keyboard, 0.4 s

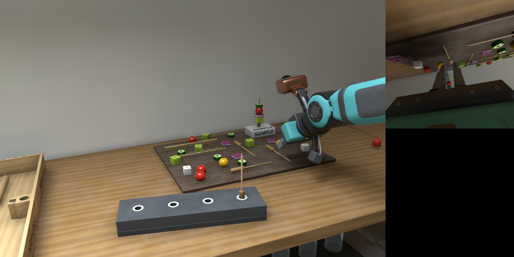R 245 361 892, -25 64 72, -94 0 -33, 16. Base. Camera 419, -2 32 95, 100 5 0

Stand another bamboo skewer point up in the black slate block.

> d1 f20
